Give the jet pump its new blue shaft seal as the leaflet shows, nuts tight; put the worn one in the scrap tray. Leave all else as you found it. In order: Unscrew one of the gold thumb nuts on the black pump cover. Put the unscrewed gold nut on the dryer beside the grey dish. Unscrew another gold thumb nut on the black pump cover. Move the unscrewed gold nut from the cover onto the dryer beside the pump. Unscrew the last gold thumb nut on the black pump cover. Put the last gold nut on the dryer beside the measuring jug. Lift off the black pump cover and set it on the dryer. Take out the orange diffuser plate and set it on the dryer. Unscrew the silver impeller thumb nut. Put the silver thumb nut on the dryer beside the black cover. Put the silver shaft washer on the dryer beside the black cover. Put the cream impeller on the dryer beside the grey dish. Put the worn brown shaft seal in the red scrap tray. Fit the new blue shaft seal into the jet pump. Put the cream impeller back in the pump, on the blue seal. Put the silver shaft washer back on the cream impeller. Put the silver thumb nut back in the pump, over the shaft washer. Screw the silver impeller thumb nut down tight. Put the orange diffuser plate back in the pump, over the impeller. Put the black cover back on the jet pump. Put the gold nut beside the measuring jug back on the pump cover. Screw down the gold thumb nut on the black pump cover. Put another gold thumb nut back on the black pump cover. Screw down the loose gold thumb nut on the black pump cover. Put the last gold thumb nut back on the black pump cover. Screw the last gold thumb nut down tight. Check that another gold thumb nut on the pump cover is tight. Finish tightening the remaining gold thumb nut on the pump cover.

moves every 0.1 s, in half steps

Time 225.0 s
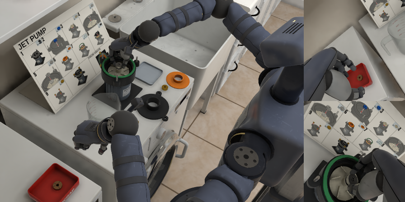C549 R492727487500600500413500549009t511529624i517562625m507544570r490541562l478541556e582674519 L479714384500600500587500451025t514481625i515426625m507457574r490460566l478461560e521687296

Rt505499500i498502500
Rt504496500i499505500
Rt503495500
Rt497497500i504503500
Rt490501500i509499500
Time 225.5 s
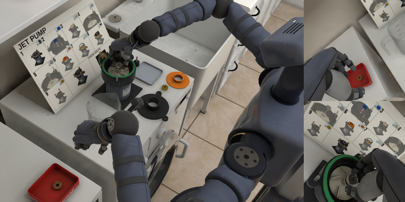C549 R492727487500600500413500549016t514525624i516567625m507544570r490541562l478541556e582674519 L479714384500600500587500451025t514481625i515426625m507457574r490460566l478461560e521687296

Rt486506500i513495500
Rt488508500i512493500
Rt496509499i505492499
Rt506513498i496488497
Rt512516497i491483494
